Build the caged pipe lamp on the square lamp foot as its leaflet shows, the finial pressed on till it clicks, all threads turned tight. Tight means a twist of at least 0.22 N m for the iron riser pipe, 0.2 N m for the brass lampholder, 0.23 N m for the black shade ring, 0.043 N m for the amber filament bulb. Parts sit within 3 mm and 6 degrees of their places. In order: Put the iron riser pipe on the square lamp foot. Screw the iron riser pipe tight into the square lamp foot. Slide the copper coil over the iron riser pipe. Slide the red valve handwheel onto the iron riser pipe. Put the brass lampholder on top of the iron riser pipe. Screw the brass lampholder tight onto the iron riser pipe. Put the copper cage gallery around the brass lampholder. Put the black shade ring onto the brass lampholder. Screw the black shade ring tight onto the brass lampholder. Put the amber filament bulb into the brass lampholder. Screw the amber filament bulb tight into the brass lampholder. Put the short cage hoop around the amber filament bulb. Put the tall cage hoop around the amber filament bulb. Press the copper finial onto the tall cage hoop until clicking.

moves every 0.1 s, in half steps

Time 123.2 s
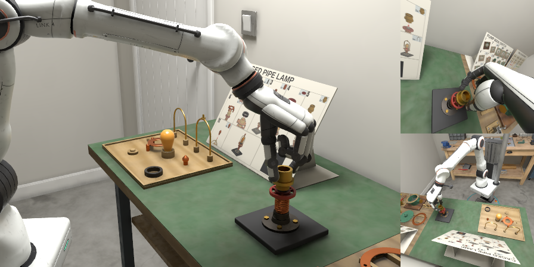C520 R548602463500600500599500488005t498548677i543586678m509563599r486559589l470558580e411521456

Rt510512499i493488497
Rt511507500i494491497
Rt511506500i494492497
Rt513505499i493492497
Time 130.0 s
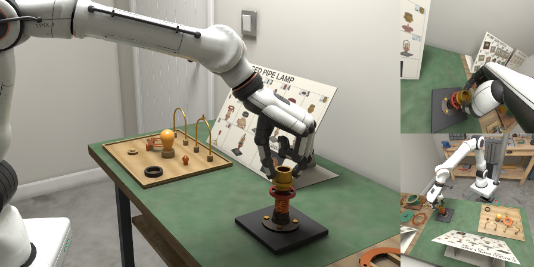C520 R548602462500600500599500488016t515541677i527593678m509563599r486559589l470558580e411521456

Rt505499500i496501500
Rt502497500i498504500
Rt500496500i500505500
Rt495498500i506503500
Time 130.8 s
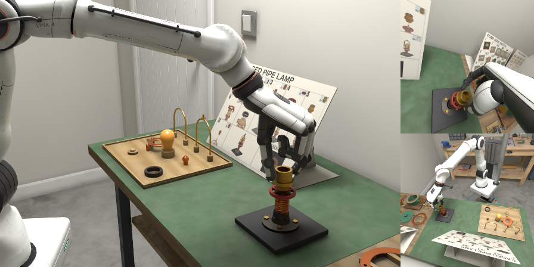C520 R548602463500600500599500488016t503541678i539593678m509563599r486559589l470558580e411521456

Rt502511499i499489498
Rt509512499i493488497
Rt512508500
Rt511506500i494492498
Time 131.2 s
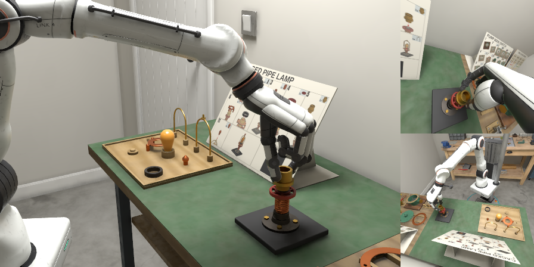C520 R548602463500600500599500487002t500550677i541585678m509563599r486559589l470558580e411521456

Rt512506500i494492498
Rt512506499i492492497
R497500499t514506498i491492496
Rt515507498i490492496
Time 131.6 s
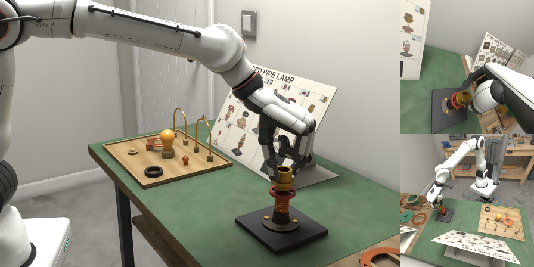C520 R548602463500600500599500488009t505546677i536589678m509563599r486559589l470558580e411521456

Rt516508497i491491496
Rt515510497i492490497
Rt513512497i493489497
Rt506500500i494501500
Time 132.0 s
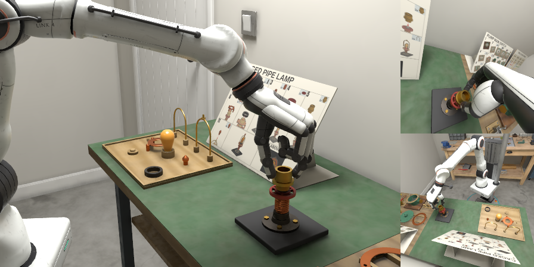C520 R548602462500600500599500488016t517540677i524593678m509563599r486559589l470558580e411521456

Rt503498500i497503500
Rt502496500i500505500
Rt498497499i503503499
Rt490500500i510500500
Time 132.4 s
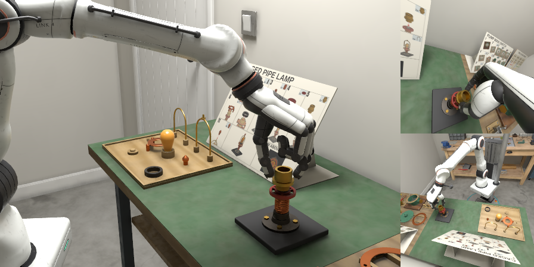C520 R547602463500600500599500488022t520537677i522598678m509563599r486559589l470558580e411521456

Rt482505500i517495500
Rt481510500i519490500
Rt487511499i512490499
Rt498511500i502490499
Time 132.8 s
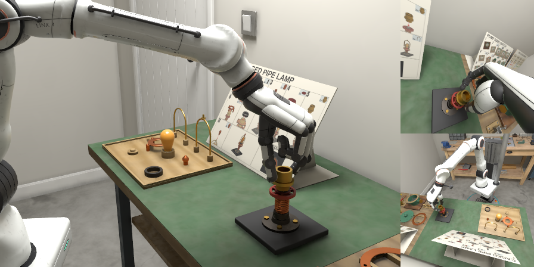C520 R547602463500600500599500488010t499545677i543589678m509563599r486559589l470558580e411521456

Rt507512499i495489498
Rt510512499i493488497
Rt511507500i494491498
Rt511506500i494492498
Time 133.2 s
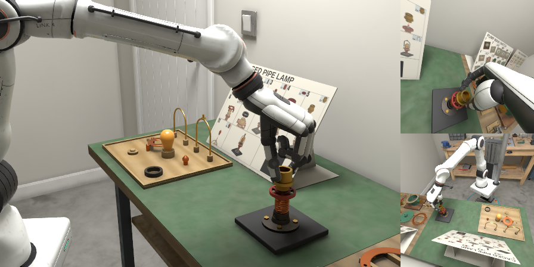C520 R548602463500600500599500488003t501550677i541585678m509563599r486559589l470558580e411521456

Rt512505499i493492497
Rt513506498i492492496
Rt515507498i491493496
Rt515508497i490492496
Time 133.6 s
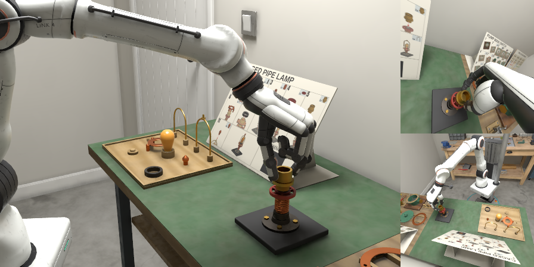C520 R548602463500600500599500488011t507544677i535590678m509563599r486559589l470558580e411521456

Rt515510497i491491497
Rt514511497i493489497
Rt511513497i495489497
Rt504499500i496502500
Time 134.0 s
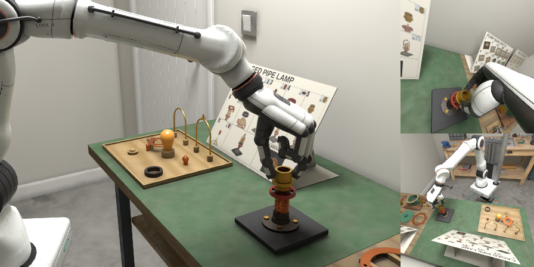C520 R548602462500600500599500488016t519540677i523593678m509563599r486559589l470558580e411521456

Rt502496499i499505500
Rt500496499i501505500
Rt494498500i507502500
Rt485503500i515497500
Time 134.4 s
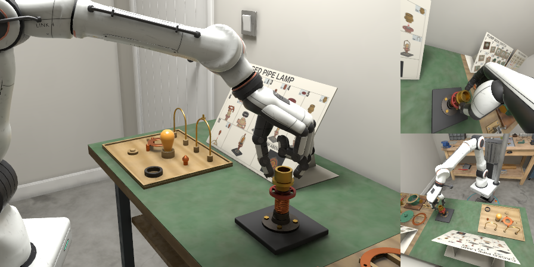C520 R547602463500600500599500488023t519536677i524598678m509563599r486559589l470558580e411521456

Rt480509500i519491500
Rt483511500i516490500
Rt494511500i506490499
Rt504512499i497489498
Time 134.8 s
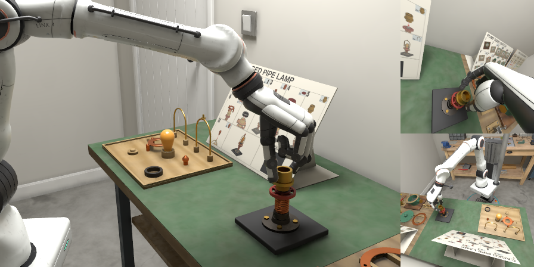C520 R547602463500600500599500488007t497546677i544587678m509563599r486559589l470558580e411521456

Rt510513499i492487497
Rt511507500i493491498
Rt511506500
Rt512506500i494492497
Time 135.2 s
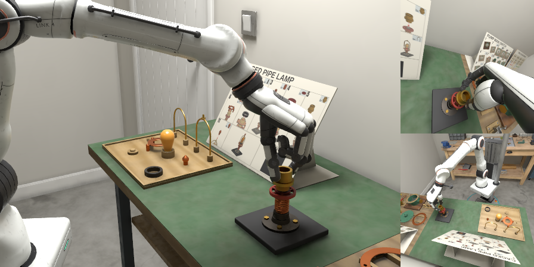C520 R548602463500600500599500488004t502549677i540586678m509563599r486559589l470558580e411521456

Rt512506498i492492496
Rt514507498i491492496
Rt514507497i490492496
Rt515509497i491491496
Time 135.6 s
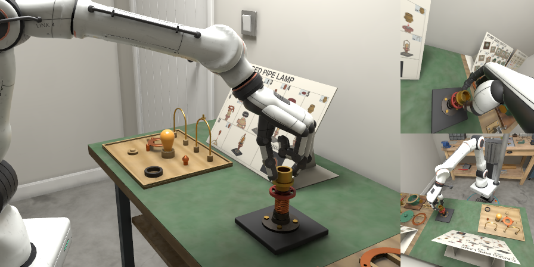C520 R548602463500600500599500488012t509543677i532591678m509563599r486559589l470558580e411521456

R497498499t514511497i492490497
Rt512512497i494489497
Rt505500500i495501500
Rt503497499i498503500
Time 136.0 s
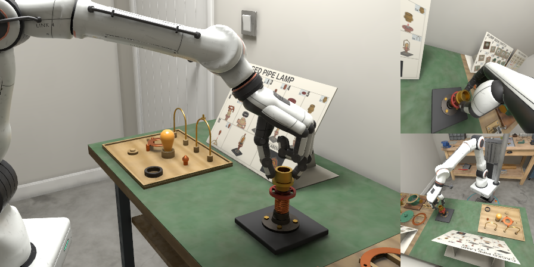C520 R547602462500600500599500488017t519540677i522594678m509563599r486559589l470558580e411521456

Rt501496499i499505500
Rt497498500i504503500
Rt488501500i512500500
Rt481507500i518494500
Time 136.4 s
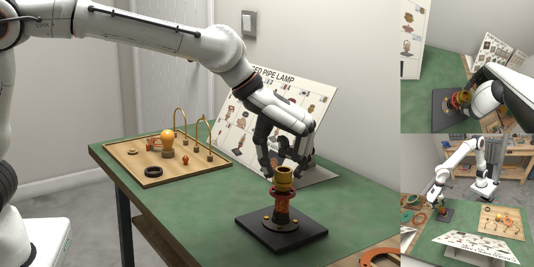C520 R547602463500600500599500488022t516536677i527597678m509563599r486559589l470558580e411521456

Rt481511500i518490500
Rt489511500i510490500
Rt501511499i501489498
Rt509513499i494488497
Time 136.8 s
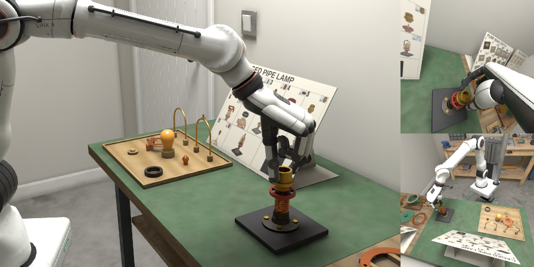C520 R548602463500600500599500488004t498549677i543586678m509563599r486559589l470558580e411521456

Rt510511499i493488497
Rt511506500i494491498
Ri493492497
Rt512505499i492492497
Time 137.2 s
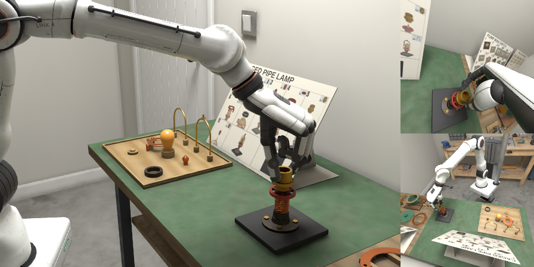C520 R548602463500600500599500488004t502549677i540586678m509563599r486559589l470558580e411521456

Rt514506498i491493496
Rt515507497i491492496
Rt516508497i491491496
Rt515510497i492490496
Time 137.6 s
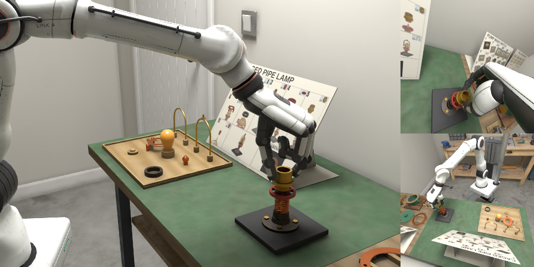C520 R548602463500600500599500488014t511542677i530592678m509563599r486559589l470558580e411521456

Rt513512497i493489497
Rt510513497
Rt503498500i497502500
Rt501496500i499505500
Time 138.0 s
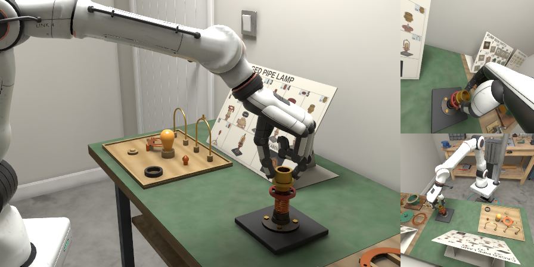C520 R547602462500600500599500488017t520540677i522594678m509563598r486559589l470558580e411521456

Rt499496500i501504500
Rt492499500i508501500
Rt484504500i516496500
Rt480509500i519491500
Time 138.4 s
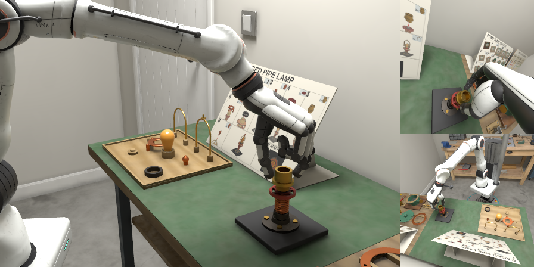C520 R547602463500600500599500488021t512537677i531596678m509563598r486559589l470558580e411521456

Rt485511499i514490499
Rt495511499i504490499
Rt505512499i496489498
Rt510512499i493488497
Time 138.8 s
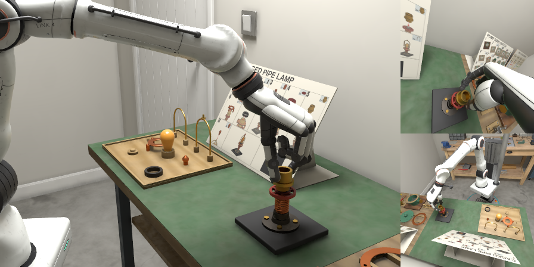C520 R548602463500600500599500487003t499550677i543585678m509563598r486559589l470558580e411521456

Rt511507500i494491498
Rt511506500i494492498
Rt512505499i493492497
Rt513506499i492493497
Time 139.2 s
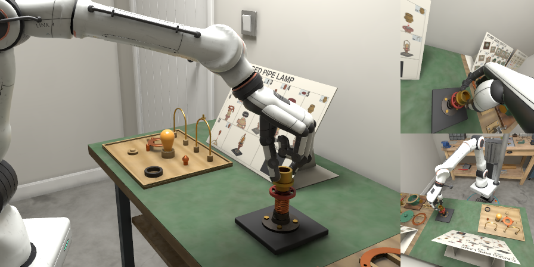C520 R548602463500600500599500488005t503548677i539587678m509563598r486559589l470558580e411521456

Rt514506498i491493496
Rt515508497i490492496
Rt516509497i491491496
R497498499t514511497i492489497
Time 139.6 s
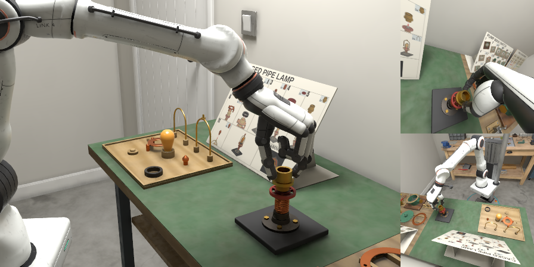C520 R548602463500600500599500488015t513542677i528592678m509563598r486559589l470558580e411521456

Rt512512497i495488497
Rt505499500i496501500
Rt502496500i498504500
Rt501496500i500505500
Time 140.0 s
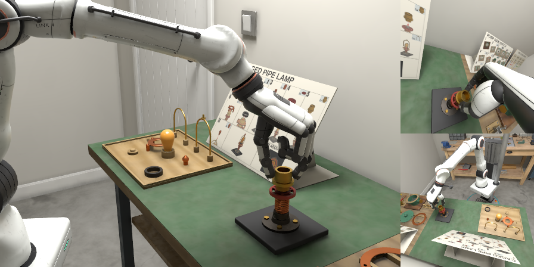C520 R548602462500600500599500488019t520538677i521595678m509563599r486559589l470558580e411521456

Rt495498500i505503500
Rt486502500i513498500
Rt480508500i519493500
Rt482511500i517490500
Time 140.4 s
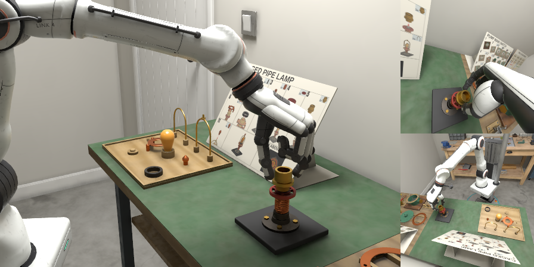C520 R547602463500600500599500488021t510537677i531596678m509563599r486559589l470558580e411521456

Rt492511499i509490499
Rt502512499i499489498
Rt509512499i493488497
Rt511508500
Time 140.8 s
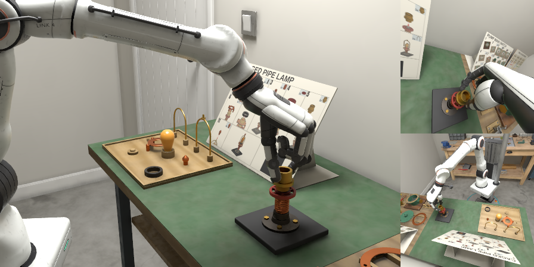C520 R548602463500600500599500487002t500551677i542585678m509563599r486559589l470558580e411521456

Rt511506500i494491498
Rt512506500i494492497
Rt512506499i492492497
Rt513506498i491492496
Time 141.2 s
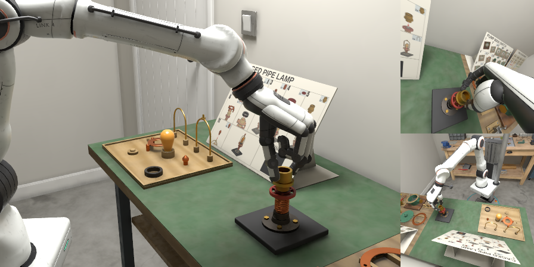C520 R548602463500600500599500488007t504547677i538588678m509563599r486559589l470558580e411521456

Rt514507497i490492496
Rt515508497i491491496
Rt515510497i492490497
Rt513512497i494489497
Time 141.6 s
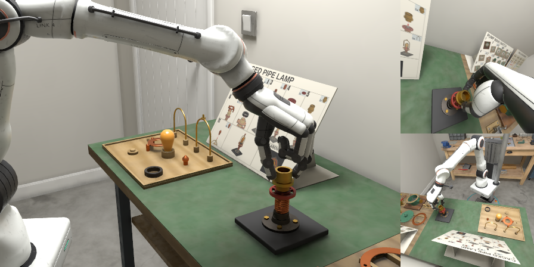C520 R548602463500600500599500488015t513541677i528592678m509563599r486559589l470558580e411521456

Rt506500500i495501500
Rt503498500i497503500
Rt501496500i499505500
Rt499497500i503503500
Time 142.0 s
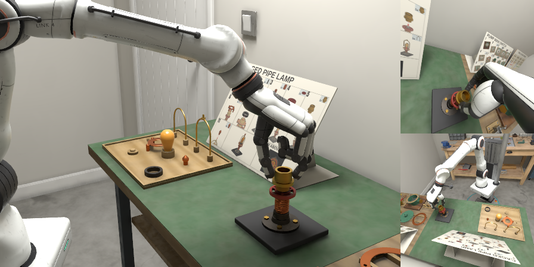C520 R547602463500600500599500488021t520538677i521596678m509563599r486559589l470558580e411521456

Rt490500500i510500500
Rt482505500i517495500
Rt480510500i518491500
Rt488511499i512490499
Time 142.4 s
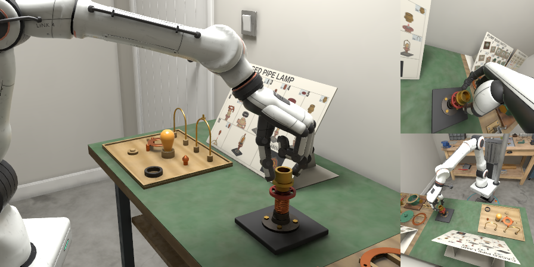C520 R547602463500600500599500488016t502540678i539593678m509563599r486559589l470558580e411521456

Rt499512499i503490499
Rt507513499i495488498
Rt510512499i493488497
Rt510507500i493491497
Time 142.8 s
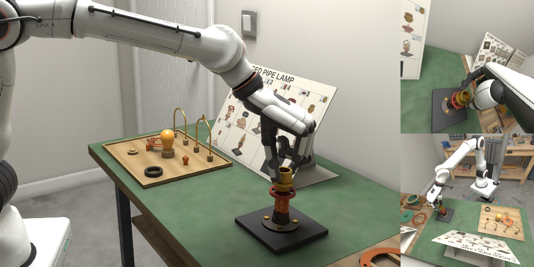C520 R548602463500600500599500487002t500550677i542585678m509563599r486559589l470558580e411521456

Rt511506500
Rt512505499i493492497
Rt514506498i492492496
R497500499t515506498i490492496
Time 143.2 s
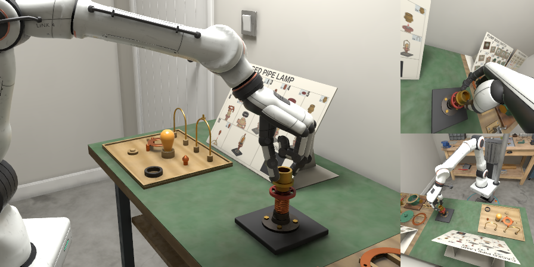C520 R548602463500600500599500488008t505546677i537588678m509563599r486559589l470558580e411521456

Rt515508497i490492496
Rt515510497i491490497
Rt513511497i493489497
Rt511513497i495488497
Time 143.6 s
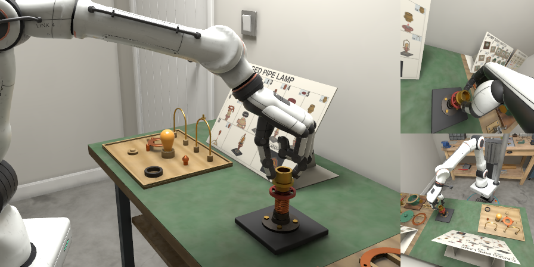C520 R548603462500600500599500488016t517541677i525593678m509563599r486559589l470558580e411521456

Rt504499500i496501500
Rt502496500i499504500
Rt500496500i501505500
Rt493498500i507502500
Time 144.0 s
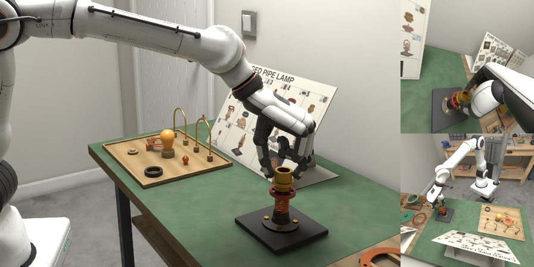C520 R547602463500600500599500488022t520537677i522597678m509563599r486559589l470558580e411521456

Rt485503500i515498500
Rt480509500i519492500
Rt483511499i515490499
Rt494511499i506490499
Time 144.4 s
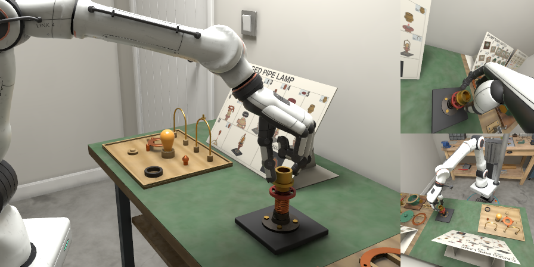C520 R547602463500600500599500488012t499543678i542591678m509563599r486559589l470558580e411521456

Rt504512499i497489498
Rt510513499i493487497
Rt511507500i494490498
Rt511506500i494491498
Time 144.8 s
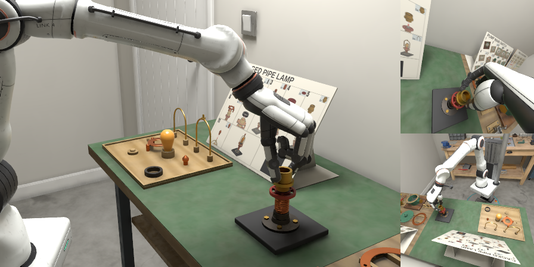C520 R548602463500600500599500487002t501550677i541585678m509563599r486559589l470558580e411521456

Rt511506499i493492497
Rt513506499i492493497
Rt514506498i491493496
Rt515507497i490492496
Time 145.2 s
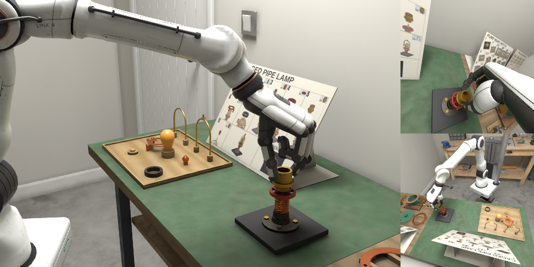C520 R548602463500600500599500488010t506545677i535589678m509563599r486559589l470558580e411521456

Rt516509497i491491496
Rt516510498i492490497
Rt516511498i494489497
Rt511511497i497489497
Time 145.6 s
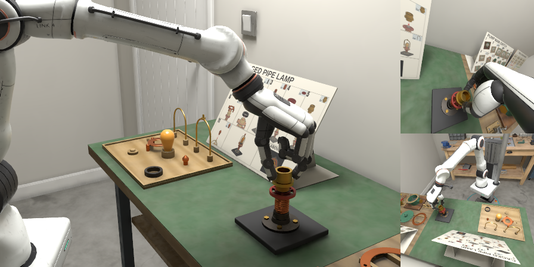C520 R548603463500600500599500488014t511542676i525592678m509563599r486559589l470558580e411521456

Rt509505499i498495499
Rt507497500i499503500
Rt507494501i499505500
hold
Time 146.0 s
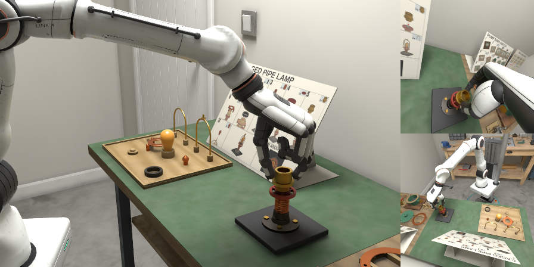C520 R547603462500600500599500488020t519538677i522596678m509563599r486559589l470558580e411521456

hold
Ri500501500
hold
Rm500500501
Rm500498505r500500503l500499502
Rt501499499m500498506r500498505
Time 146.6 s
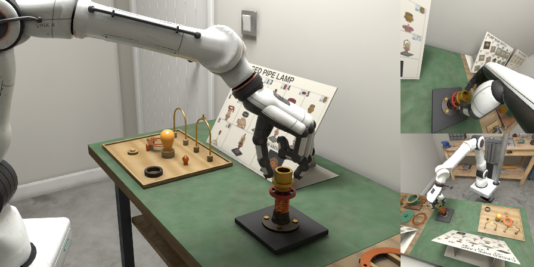C520 R547602463500600500599500487023t520536677i522598678m509562602r486559590l469557581e411521456

Rt501504499i500499500m499499505l501498504
Rt501506500i500495500l501499503
Rt500504500r500500501
Rt500498500i500495500
